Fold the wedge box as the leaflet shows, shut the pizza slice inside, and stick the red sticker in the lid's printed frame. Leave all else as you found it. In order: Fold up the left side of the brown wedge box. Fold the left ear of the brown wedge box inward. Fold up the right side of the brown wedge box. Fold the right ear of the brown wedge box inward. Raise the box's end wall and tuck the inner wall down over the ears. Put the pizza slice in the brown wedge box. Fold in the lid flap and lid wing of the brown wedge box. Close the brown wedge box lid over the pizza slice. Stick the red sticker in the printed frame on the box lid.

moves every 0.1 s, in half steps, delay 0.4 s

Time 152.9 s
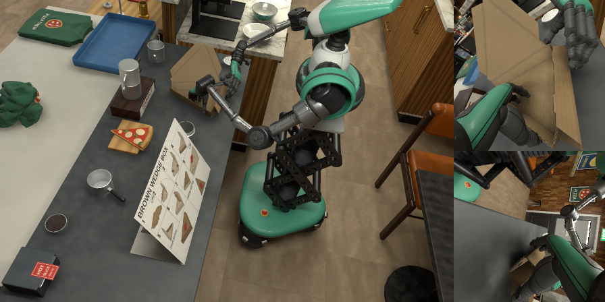C550 R525793595431565467547505412096t516485622i521606624m504606625r487607622l472604602e612734672 L499795566504599488532487406089t511500624i521404626m506388623r488404622l472397603e559759488

Rt497507502 Lt504479500i500510501m498511503
Lt504484500i500507500l500499500
Rt497508502 Lt503490500i500506500m499513503r500504500l500498499
Rt496507502 Lt503495500i500503500l500504502
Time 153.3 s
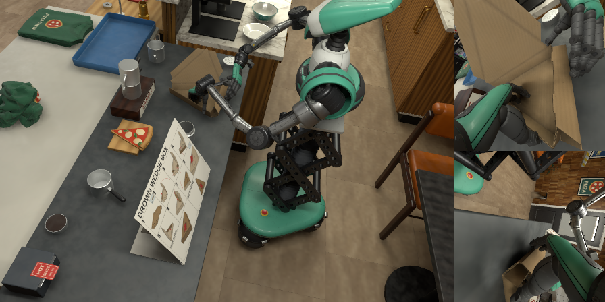C550 R525793592427563473542510410096t517484622i521606624m504606625r487607622l472604602e612733672 L499795565504599488532487406084t512496625i521406626m506388623r488404622l472397603e559759488

R498502496500502500500t496507502 Lt503498500i500499499m499512502l500499500
R492504488500512500500 Lt503500500i500497499m498511502
R486504480497524500500t497507502 Lt503501500i500496499
R477502477493528502500 Lt503501500
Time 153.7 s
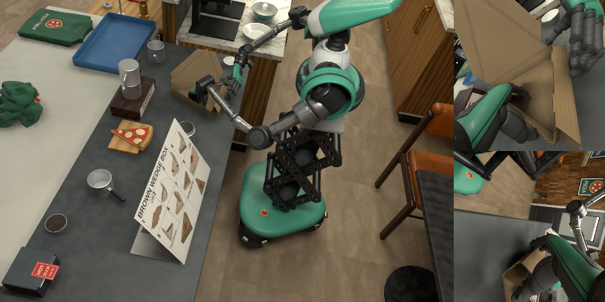C550 R525793592427563473542509410096t516487623i521606624m504606625r487607622l472604602e613733672 L499795565504599488532487406074t513490625i521413626m506389623r488407622l472397603e559759488

R473498482488528505500t498508502 Lt503501500i500498500m499508502
R471494488481526507500t499508502e493504496
R471494491478524507500t499508502 Lt504500500i500499500
R473492495479520506500m498498501
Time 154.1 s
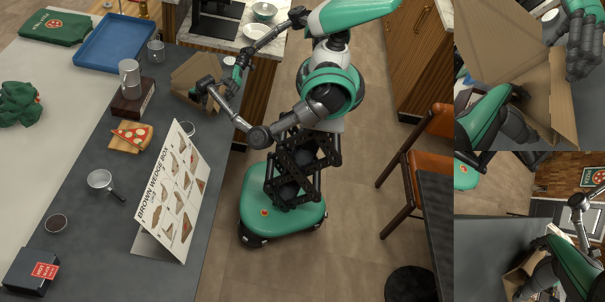C550 R523793590423562481529508405096t514487622i521606624m504607625r487607622l472604602e612733672 L499795565504599488532487406078t512493624i521410625m504392623r488408622l472396602e559759488

R480494493482516505500
R484498494t499508502 Li501498500
Lt504499501
Ri500499500
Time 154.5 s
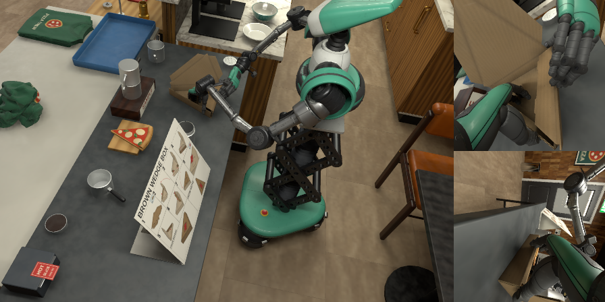C550 R519791589419556487513496401096t514487623i521606624m505608625r487607622l472604602e611734671 L499795565504599488533487406079t511496624i520410625m503394623r488408622l472396602e559759488

Rt500509503m500501500 Li500498500
Rt500510503
hold
Rt500512503i499498501m501500500
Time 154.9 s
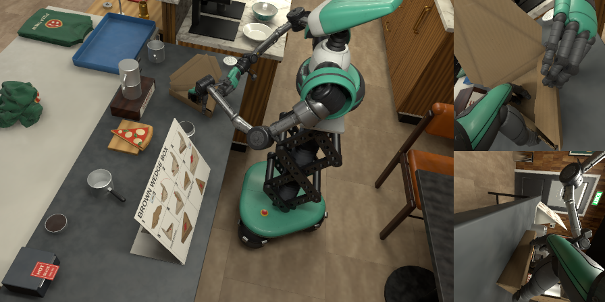C550 R518791588417555488509492401096t514487622i521607624m503606626r487607622l472604602e611735671 L498795565504599488533487406080t511497624i521409625m503394623r488408622l472396602e559759488

Rt500512503
Ri499497501
Ri499496501
Rt500510502i498496501
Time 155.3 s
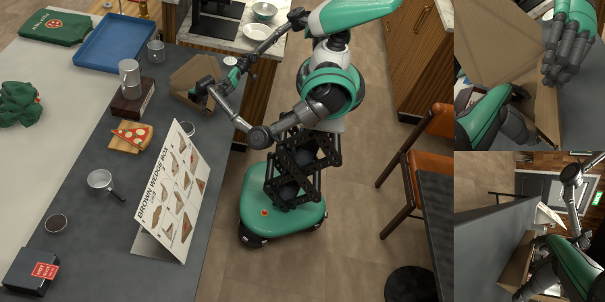C550 R518791589417555488509492401096t515487623i522608623m504606626r487607622l472604602e611735671 L499795565504599488533487407080t511497624i521409626m503394623r488408622l472396602e559759488

Rt500509502
Rm500500499
Rt500507502i498496501
Rt500507501
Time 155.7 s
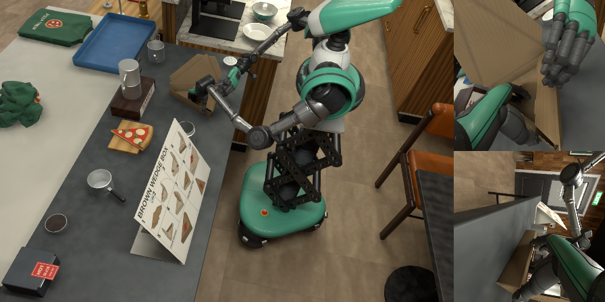C550 R518791589417554488509492401096t515488623i522607624m504606626r487607622l472604602e611735671 L499795565504599488533487406080t511497624i521409626m503394623r488408622l472396602e559759488

Rt500506501i499495501
Rt500505501i499494502
Ri499492503m500500501
Ri498491503
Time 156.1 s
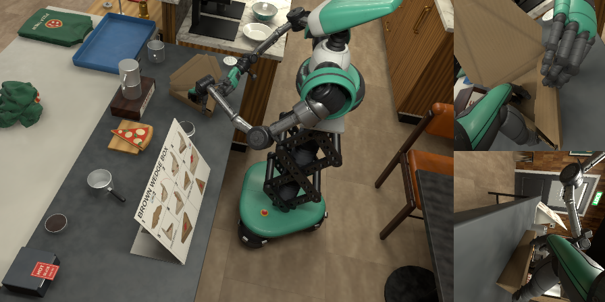C550 R518791588417555488509492401096t515487622i521606624m504606625r487607622l472604602e611735671 L499795565504599488533487406080t511497624i521409626m503394623r488408622l472396602e559759488

Ri499490502
Ri499491502
Rt499504501
Ri499491502
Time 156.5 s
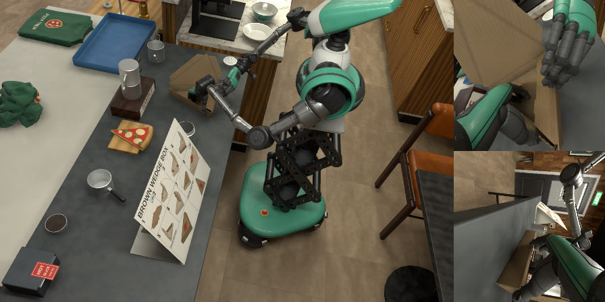C550 R517791588417554487510492401096t516488623i521604625m504606625r487607622l472604602e611735671 L499795565504599488533487406080t511497624i521409626m503394623r488408622l472396602e559759488

hold
Rt499505501i499490502
Ri499490503
Ri498489503
Ri498490502
R492502501500502500500
Ri499492502
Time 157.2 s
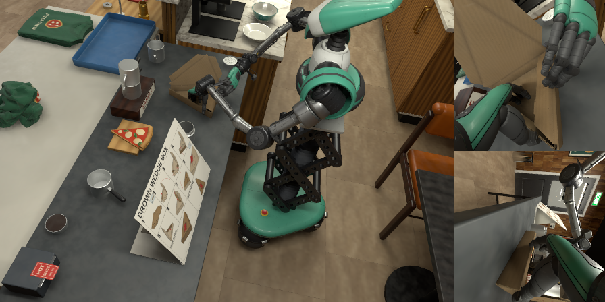C550 R518791588417554487510492401096t515487622i521602625m504606626r487607622l472604602e611735671 L498795565504599488533487406080t511497624i521409626m503394623r488408622l472396602e559759488

hold
Ri499492502
Ri499493501
Ri499494501
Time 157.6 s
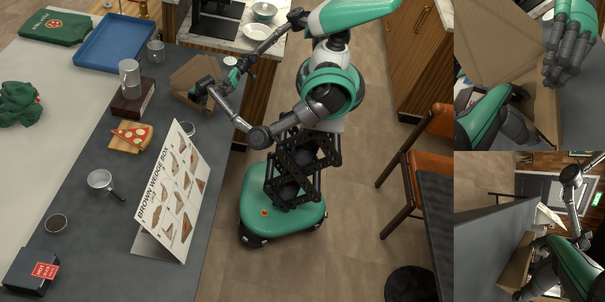C550 R518791588417555487510492401096t515487622i521601626m504606626r487607622l472604602e611735671 L498795565504599488533487406080t511497624i521409626m503394623r488408622l472396602e559759488

Rt498505501i499496501
Ri499498500
Ri498499500
Ri498500500
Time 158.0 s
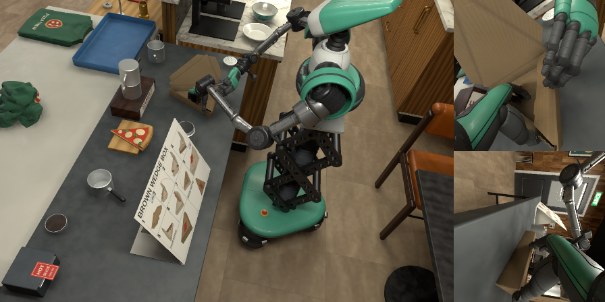C550 R518790588417555487510491401096t515487622i521600626m504606626r487607622l472604602e611735671 L498795565504599488533487406080t511497624i521409626m503394623r488408622l472396602e559759488

Ri498501500
Ri499501500
Ri499501500
Ri499501499
hold
Ri499501499
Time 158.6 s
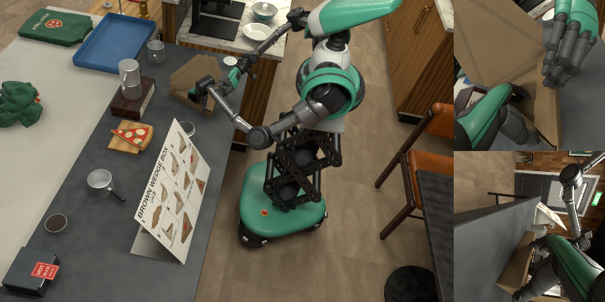C550 R518791588417555487510491401096t515489623i521602625m504606626r487607622l472604602e611735671 L498795565504599488533487407080t511497624i521409626m503395623r488408622l472396602e559759488

Ri499500500
Ri499498501
Rt499502500
hold
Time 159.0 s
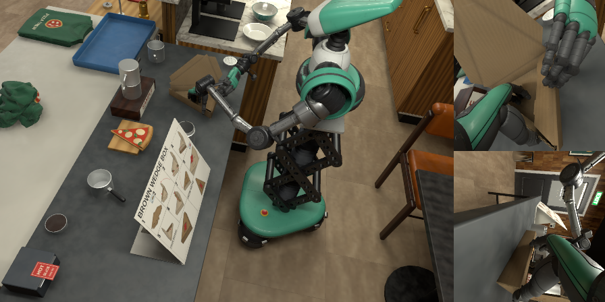C550 R518791588417555488509492401096t515490623i521605624m504606626r487607622l472604602e611735671 L498795565504599488533487407080t511497624i521409626m503395623r488408622l472396602e559759488

Ri499497500
Rt500502501i499497501
Rt500503501i499496501
Ri499496501
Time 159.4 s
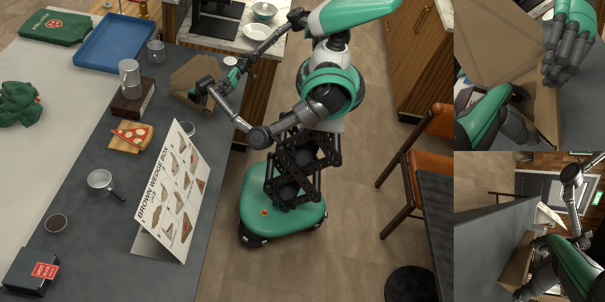C550 R517791588417555488509492401096t515490623i521605624m504606626r487607622l472604602e611735671 L498795565504599488533487407080t511497624i521409626m503395623r488408622l472396602e559759488

Ri499495501 L506516500494500495500t504496500i500499500
Rt500504501i499495501 L507506498506502500500t504486500i500504500m501507502
Ri499493502 L508496497520504504500t505474498i500511500m502511502
Ri499492502 L510488495530506508500t506464496i500517500m501513502l500501501
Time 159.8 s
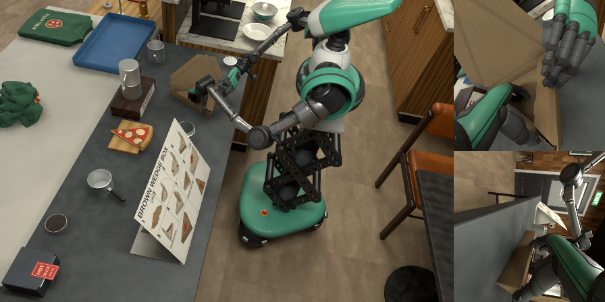C550 R517791588417555488509492401096t515488622i521603625m504606626r487607622l472604602e611735671 L498795565504599488533487407080t511497624i521409626m503395623r488408622l472396602e559759488

Ri499491503 L510484498535510509500t506470496i500512500m501507501
Ri499493502 L511484502533516508500t507511501i500492500m500507500r500503500l500510505
Ri499494501 L510488506523514504500t510519501
Rt499505501i499495501 Lt512520500l500509504
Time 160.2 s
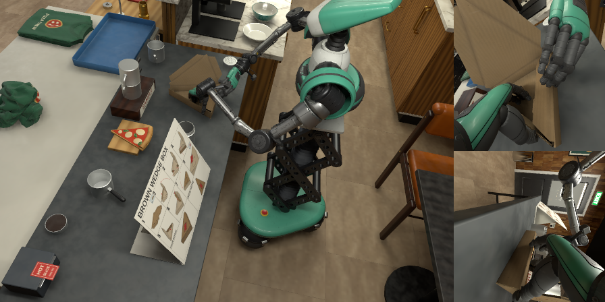C550 R517791588417555488509492401096t515488622i521601625m504606626r487607622l472604602e611735671 L499794564500600499531499405058t509485624i521419626m504405625r488408622l472396602e563762483

Ri499497500 Lt512511499l500504502
R500500500500500500500i499498500 L500500500500500500500t512504500
Ri499500500 Lt511500500
Ri499501499 Lt509497501
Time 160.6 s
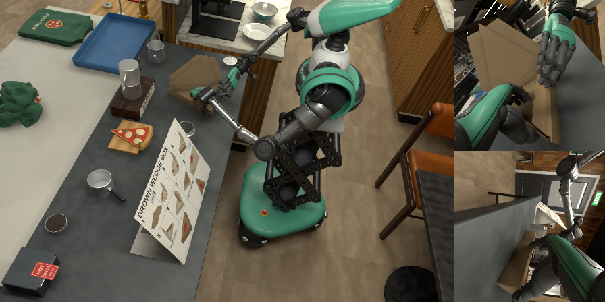C550 R517791587417555487510491401096t515489623i521599626m504606626r487607622l472604602e611735671 L500792564497599515522515404072t510499624i521412626m504411625r488410622l472407608e566764479

Ri499502499 Lt507495501
Rt501503500i499503499 Lt506493501
Lt506491501
Ri498504499 Lt505490501
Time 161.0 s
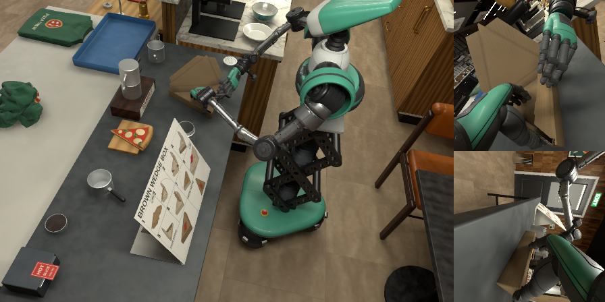C550 R518790587417555486511491401096t514489623i521600626m504606626r487607622l472604602e611735671 L500792564497599514522515404077t517504624i521411626m504411625r488410622l472409609e566764479

Rt501503501i498504498 Lt505489501
Ri498505498 Lt504489501
Lt504489500
Ri499503499 Lt503489500
Lt503489500
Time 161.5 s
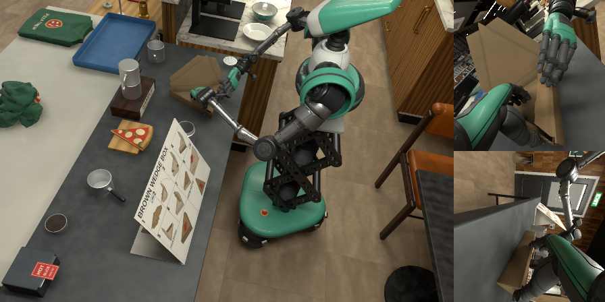C550 R518790587417555487511492401096t515490622i521603625m504606626r487607622l472604602e611735671 L500792564497599514522515404074t517501624i521411626m504411625r488410622l472409609e566764479

Lt504489500
Ri500499500 L506496505506506500500
L510494504516516500500
R496500499i500497500 L513492501523526501500t505490501
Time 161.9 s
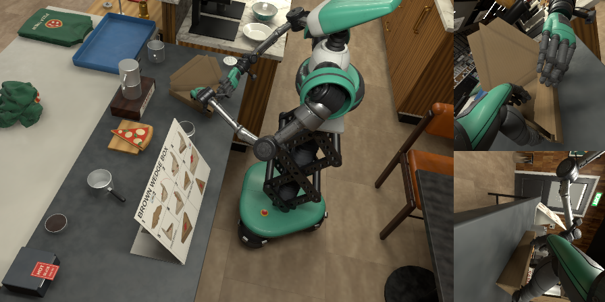C550 R518790587417555487510492401096t516488622i520607623m504606626r487607622l472604602e611735671 L500792564497599514522515404071t515497624i521411626m504411625r488410622l472409609e566764479

Ri500495501 L514490499526530501500t505489501
Ri500494502 L513490501521534500500
Ri499492503 L513494501515536498500
Rt499505501i499490503 L512496505507538495500
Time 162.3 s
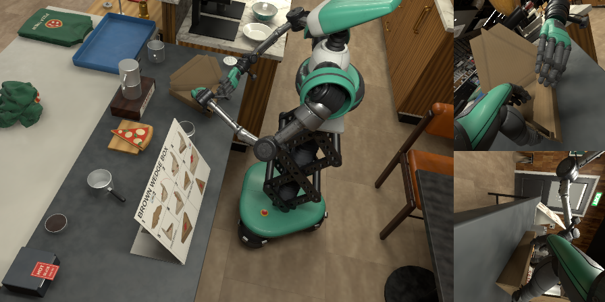C550 R518790587417555487510492401096t516488622i521608623m504606626r487607622l472604602e611735671 L501791564498597522512522403070t515496624i521411626m504411625r488410622l472409609e567764479

Ri499488503 L512498508497538495500t505489500
Ri499486504 L511500509486530495500i501500500
Ri498484504 L511504512476516494500
Rt498505501i498485504 L509508514469508496500t503488500
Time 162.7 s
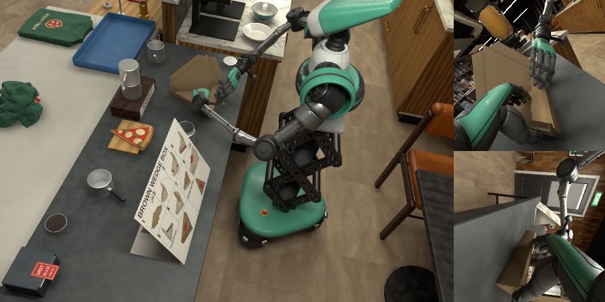C550 R518790587417555487510491401096t516488622i521606624m504606626r487607622l472604602e611735671 L503790563505595531489532406069t515496624i520411626m504411625r488410622l472409609e564763481

Ri498486503 L509508514466506497500t502488500
R489502506 L509508514469508496500t502488500i503498499
Rt498506502 L511508512471512496500t501488500i504497499
L509506511476516497500
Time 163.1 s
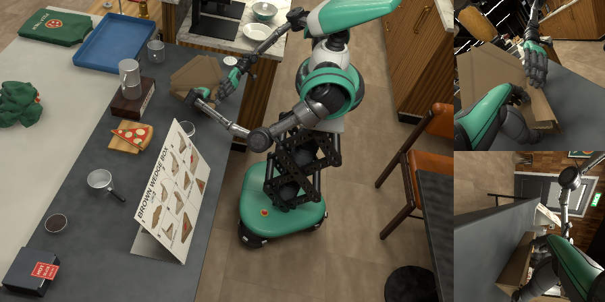C550 R518790587418555486511491401096t516487622i522604625m504606626r487607622l472604602e611735671 L504792564511598516478518404069t517496624i518413626m504411625r488410622l472409609e557757486

R492502503t497507502 L509504508480518496500i503498500
Rt498508502i499490502 L509502505486516495500t502488500
Li502500501
R492502503t498507501i499490502 L506498505i502501501
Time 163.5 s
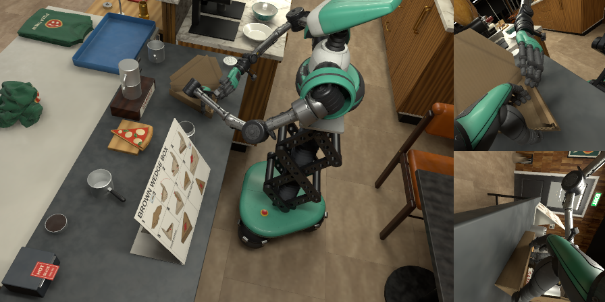C550 R518790587417555486511491401096t515485622i521600626m504606626r487607622l472604602e611735671 L505794564513599494471498404069t516495624i521411625m504411625r488410622l472409609e553752492

Ri498490502 Lt501488500i502501501
Ri498490502
Rt498505501
Rt498505501 Lt501488500i501501500
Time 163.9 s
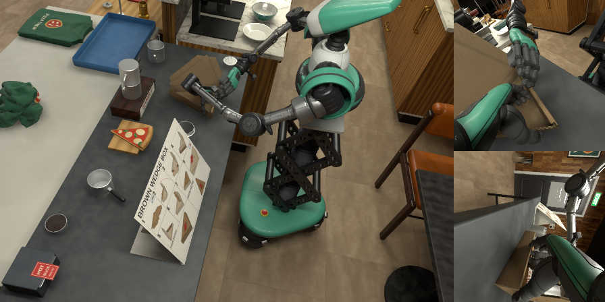C550 R518790587417555486511491401096t515487622i521601625m504606626r487607622l472604602e611735671 L505794564514598487465493407069t516495624i521410625m504411625r488410622l472409609e551750496

hold
Ri499491502
Lt501487500
hold
Lt501487500
hold
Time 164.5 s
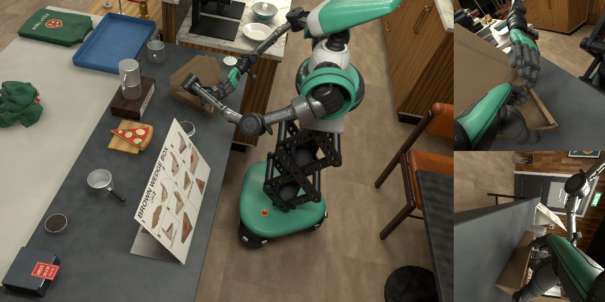C550 R518790587418555486511491401096t515488622i521600626m504606626r487607622l472604602e611735671 L505794564514598488465493407069t515495624i521411625m504411625r488410622l472409609e551750496

Li502501500
hold
L507500504498506499500
R492502506 L509500502498510496500
R489502506 L509500502497512495500t500487500i502502500
L511500502497512495500
L511500502497512495500
R488504508 L513500501498512493500
R486504507 L511500502500510494500
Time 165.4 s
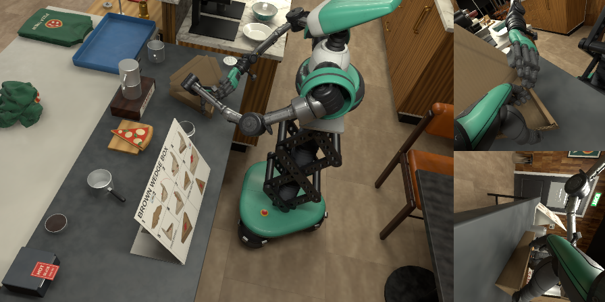C550 R518790587418555486511491401096t515488622i521601626m504606626r487607622l472604602e611735671 L505794564515598487462493408069t516495624i520410625m504411625r488410622l472409609e550749497

R485504508i498490502 L511500502500510497500i505504501
hold
hold
Ri497490502 Li506504501
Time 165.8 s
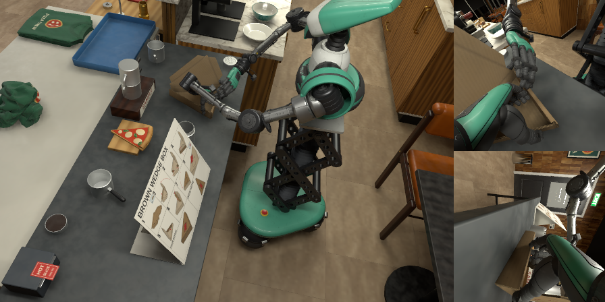C550 R517790587418555486511491401096t515488622i521601625m504606626r487607622l472604602e611736671 L506794563517597485457493410069t516495624i518410625m504411625r488410622l472409609e549748499

hold
Lt499486500
Li507504500
hold
Li507504500
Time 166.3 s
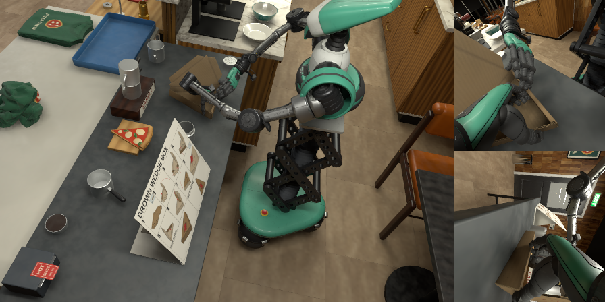C550 R517790587418555485511491401096t515489622i521601625m504606626r488607622l472604602e611736670 L506794563517597484456493411069t516496624i519411625m504411625r488410622l472409609e549748499

Li507504500
hold
Rr500498500 Li507502501
Rt499505501 Lt499485500
Rr499498500
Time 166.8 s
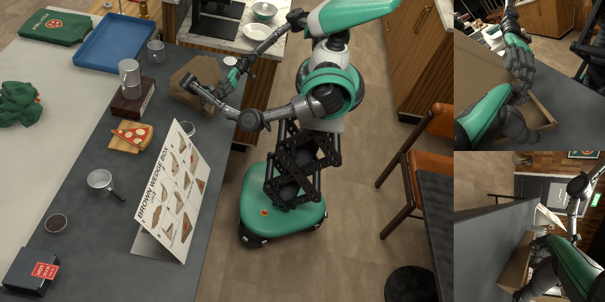C550 R517790587418555485511491401096t515489622i521602625m504606626r488608622l472604602e611736670 L506794563517597484456493410069t515496624i520413625m504411625r488410622l472409609e549748499

Ri498483503m500492500
Rt499504501m500488501 Lt498485499i506501500
Rm500488501
Rt499505501m500490500
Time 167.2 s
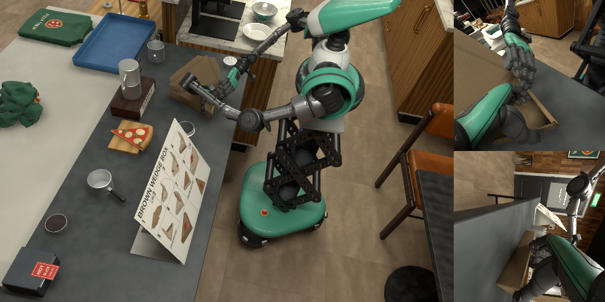C550 R517790586418555485512491401096t515489622i521602625m504606626r488607621l472604602e611736670 L506794563517597484456493410068t516496625i521413626m504411625r488410622l472409609e549748499

Ri498486503 Li506501500
L510498504
hold
Li506500500
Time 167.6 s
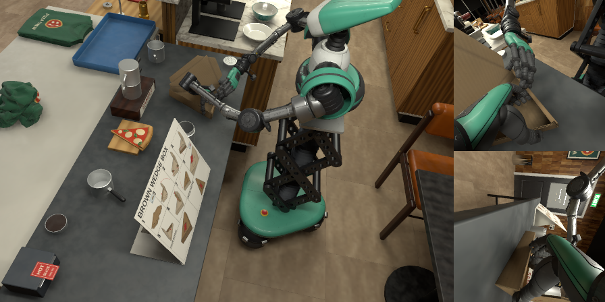C550 R517790586418555485512491401096t515487622i521600626m504599626r487606621l472604602e611736670 L506794563517597484456493410068t515495624i521412626m504411625r488410622l472409609e549748499

hold
Lt498485500
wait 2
R486506509 Lt497485499i506499500
R486510509
R486512509
R485514511
R485516511
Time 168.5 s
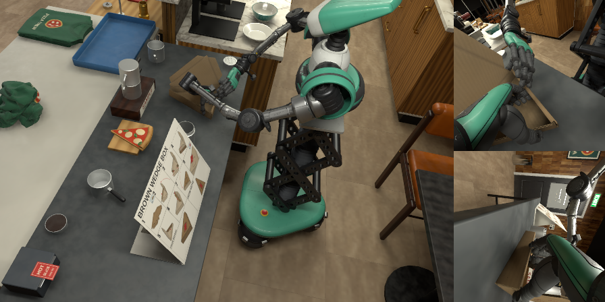C550 R517790586418555485512491401092t515489622i521600626m504592626r487606621l472604602e611736670 L506794563517597484456493410068t515495624i521412625m504411625r488410622l472409609e549748499

R485518511
R485520511
R484520510 Li506498500
Lt498486500
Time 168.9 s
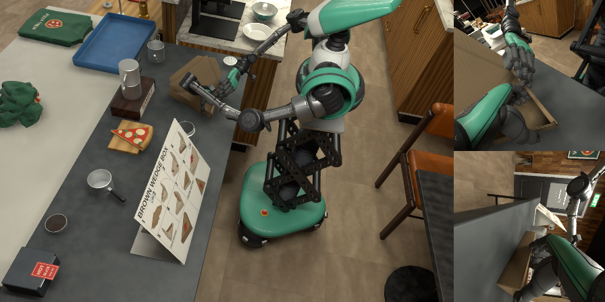C550 R518791586418554485512491401092t513489622i520600626m504592626r487606621l472604602e611737670 L506794563517597484457492410068t515495624i521412625m504411625r488410622l472409609e549748499

R484518510m501499499
Rm501498499
Rm502497499
hold
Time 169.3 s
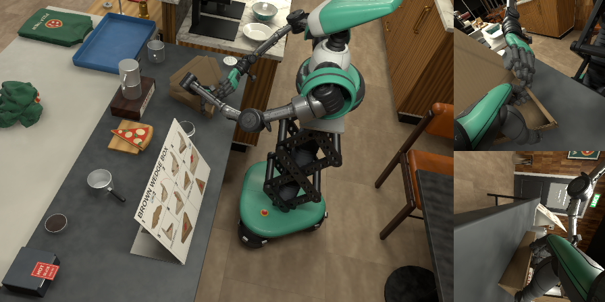C550 R518791586417554485512491401091t511489622i519600626m504591625r486606621l472604602e612737670 L506794563517597484457492410068t514495624i521412625m504411625r488410622l472409609e549748499

Rm502497500 Lt499486499
Rm502497501
R484520510504504498500
R484520510508504499500 Lt499486500i507497500
R485522508511504499500m500501500
R485524508511504499500
R484526510511504499500
R484526510513504498500m502503501 L509498505503506497500
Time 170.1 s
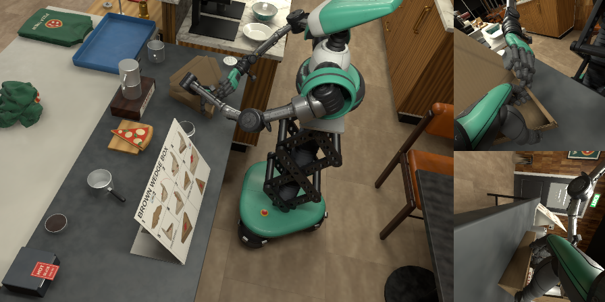C550 R518791586417554486512492401091t512489622i519600626m504590625r486606621l472604602e611736670 L506794563516597484457492410068t514495624i521412625m504411625r488410622l472409609e549748499

Rm505503501 Li507496500
Rm506504502 Lt500486500
hold
hold
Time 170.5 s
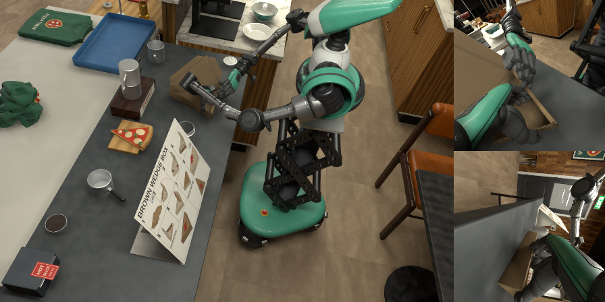C550 R518792586416553488512496401091t512489622i518600626m501590625r486606621l472604602e611737670 L506794563516597484456492410068t515495624i521412625m504411625r488410622l472409609e549748499

Li507495500
hold
Li508495500
hold
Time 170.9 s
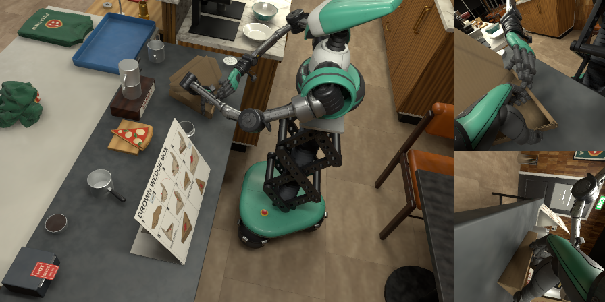C550 R518792586416553488512496401091t513489622i519600626m502590625r487606621l472604602e611737670 L506794563516597484456492410068t515495624i521412626m504411625r488410622l472409609e549748499

hold
R492516512507504498500 L498494499503504497500t500496500i502502500m500504500r500504500l500504501
R500506516504504498500 L487488491501502498500t501487500i500504500m500503500r500506500l500505501
R508492521503502500500 L476468485500500500500t501475498i499512500m500506500e483472493
R520480528503502500500m502499499 L469448484500496500500t502467495i498516499m500507499e477460487
R531466541i498492502m501499498e533446526 L466430484500488503500t500506500i500499500m500501500r500499500l500499500
R539462550t499503501i499501500e547444525 L466430484502480504500t499519501m500498500
R525470538500500500500t500501500i500499500m499499499e538462517 L477452487502484504500t499522502
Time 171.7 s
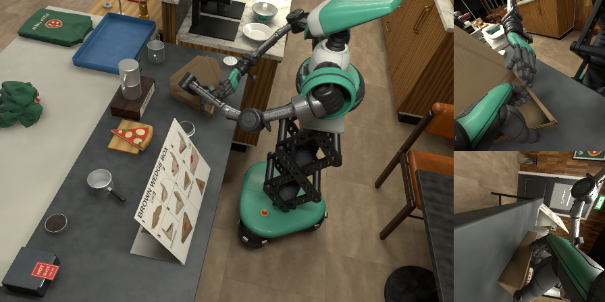C550 R518791587416553488511495401089t514491623i520598626m503592626r487606621l472604602e612736671 L505793562517597484457493410060t515489625i522415626m504414625r488415622l472413610e548746498

R512490516m499500500e519488506
Re502498501
hold
Ri500502500
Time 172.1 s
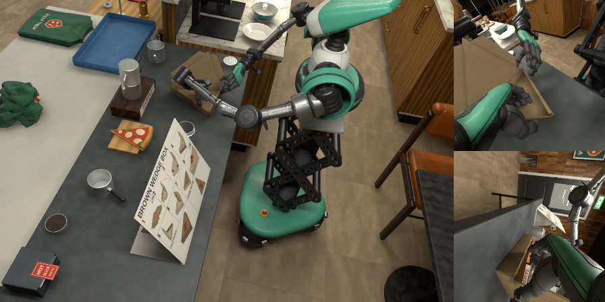C550 R525784594416553489511496401081t514494623i519588628m505591625r487606621l472604602e620726675 L498780558516598486465492406055t515487625i521417626m504416625r488415622l472413610e545740494

hold
R503496503 L500496500500498500500
R516484522 L488486492500488503500
R530468545500498500500 L472474483502474507500
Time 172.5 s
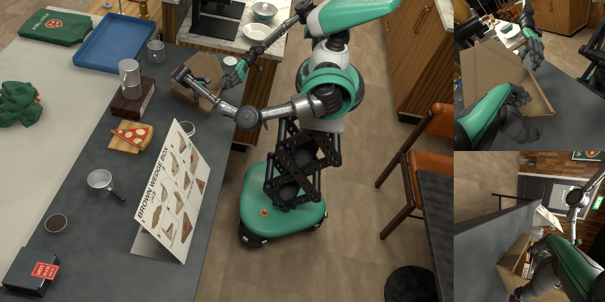C550 R525784595416553488511496401078t514494623i519584629m504591625r487606621l472604602e620726676 L497779558516598486467492406060t515491624i521416626m504416625r488415622l472413610e545740494

R534462567 L466470478503464508500
R526462579 L468472479503460508500
R518466585 L469478484503460508500
R511468584502500501500 L468480485503460508500
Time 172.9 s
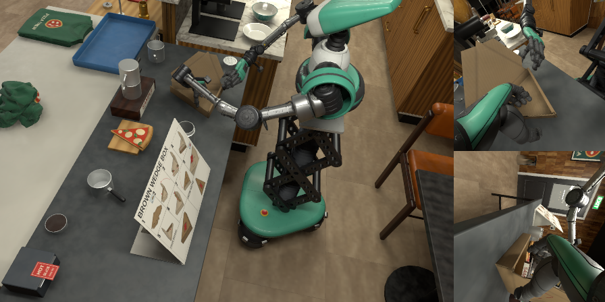C550 R527782598416554488511496401079t514494623i519586629m504591625r487606621l472604602e626724677 L496778557516598487471492404060t515491624i521416626m504416625r488415622l472413610e545740492

R507478559 L468480482503460508500
R502490525 L468478482503462508500
L469480484502462507500
R500500500 L469480484502460507500
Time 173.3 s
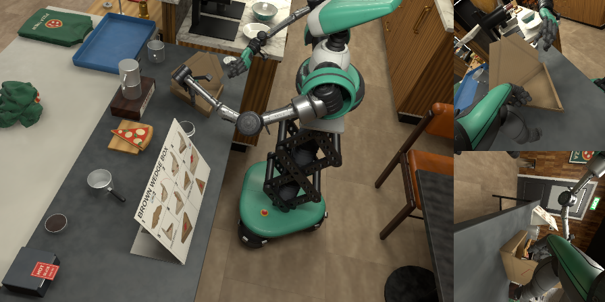C550 R532775614416553487512495401079t514494623i519586629m504591625r487606621l472604602e635710678 L489772554513599493499494400060t515491624i521416626m504416625r488415622l472413610e546741485

L469480484503460508500
L469480481503460508500
L469484478503462508500
L466486475503460508500
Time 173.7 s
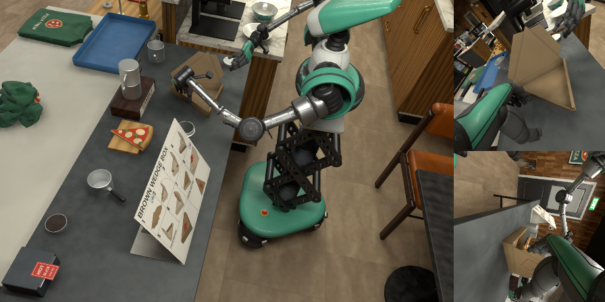C550 R532773619416553488512496401079t514494623i519586629m504591625r487606621l472604602e636708678 L483768551509600498526496404060t515491624i521416626m504416625r488415622l472413610e548742480

L464490471503460508500
L464494465502460510500
L462502456501462508500
L458510447503462508500
